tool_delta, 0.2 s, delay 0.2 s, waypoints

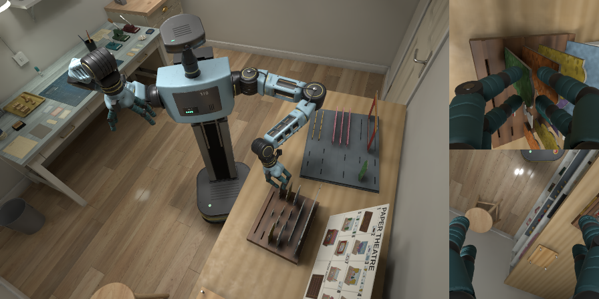R -382 593 601, 0 100 0, 100 0 8, 112, tips 19 -66 131, 19 66 131, -19 66 131, -19 -66 131. L 112 1018 572, 32 93 -18, 80 -37 -46, 14, tips 19 21 131, 19 -10 131, -19 -10 131, -19 21 131. Base. Camera 1162, -10 79 60, 99 13 0

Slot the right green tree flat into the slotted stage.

R500501500500500500500i500500500m500500500 L508522469500500500499t500500500i500501499m500500500r500499500 B500500500
